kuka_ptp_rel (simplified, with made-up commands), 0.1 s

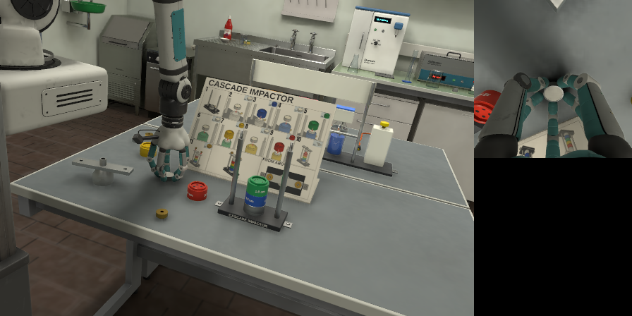R joints 3 54 113 0 13 -11, 501 -19 18, 0 0 -100, 99 14 0, 35, tips 0 -25 147, 24 -8 147, 15 21 147, -15 21 147, -24 -8 147. Torso joints 812. Base. Camera -356 -601 522, 85 37 -38, 45 -88 14

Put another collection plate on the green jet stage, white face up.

GRIP(31.4)
SET_thumb({thumb_x 0.0, thumb_y 1.2, thumb_z -1.0})
SET_index({index_x -1.9, index_y 0.3, index_z -1.4})
SET_middle({middle_x -1.5, middle_y -2.4, middle_z -1.8})
SET_ring({ring_x 2.0, ring_y -2.1, ring_z -1.8})
SET_little({little_x 2.5, little_y 0.6, little_z -1.5})
